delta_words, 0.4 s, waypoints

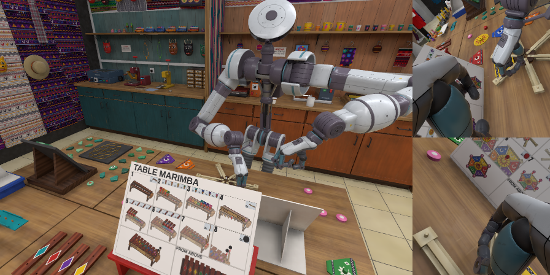R 182 694 884, 0 100 0, 10 0 -100, 0, tips 24 48 133, 28 65 136, 9 54 87. L 362 514 764, 1 100 0, 100 -1 -2, 24, tips 24 -27 133, 25 -89 135, 9 -54 93. Base. Camera 1536, 0 43 90, 100 -1 0

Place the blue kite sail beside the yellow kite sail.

R down 11 tipleft 1t500501500i500499499m500500498 L left 1 away 1 open 1t500500500i500500500m500500500 B500500500
